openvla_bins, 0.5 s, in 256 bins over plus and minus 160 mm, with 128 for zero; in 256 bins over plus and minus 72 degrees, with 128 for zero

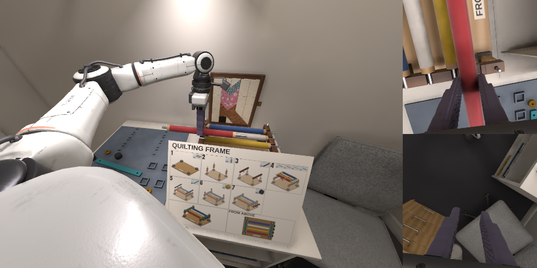R 437 256 51, 0 76 65, -21 -63 75, 34. L -3 -16 574, -2 83 55, -15 54 -83, 27. Base. Head 40 40. Camera 553, 0 -76 -64

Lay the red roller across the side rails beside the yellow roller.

128 128 128 128 128 128 68 216 150 109 124 129 129 2 128 128 128 128 128
